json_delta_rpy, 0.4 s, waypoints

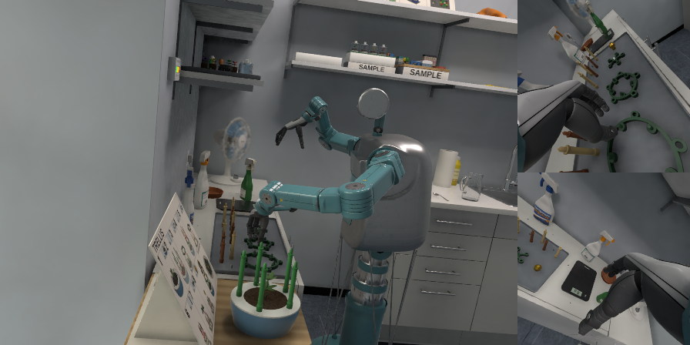R 411 -290 347, 0 0 -100, 100 0 0, 96, tips 15 -12 123, 21 106 124, 4 106 125. L 484 277 74, 0 -1 -100, -49 87 -1, 32, tips 15 -23 124, 21 -70 125, 4 -70 126. Base. Camera 417 1711 607, 6 -98 -20, -99 -9 12

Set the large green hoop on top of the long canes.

{"right": {"position": {"x": -0.1, "y": 0.0, "z": 0.0}}, "left": {"position": {"x": 1.0, "y": 1.3, "z": -54.3}, "rotation": {"roll": 0.4, "pitch": -0.3, "yaw": 0.0}, "thumb": {"thumb_x": 0.1, "thumb_y": 0.0, "thumb_z": 0.0}, "index": {"index_x": 0.0, "index_y": 0.1, "index_z": 0.0}, "middle": {"middle_x": 0.1, "middle_y": -0.3, "middle_z": -0.7}}, "base": {"forward": 0.0, "left": -0.1, "turn_left": 0.0}}
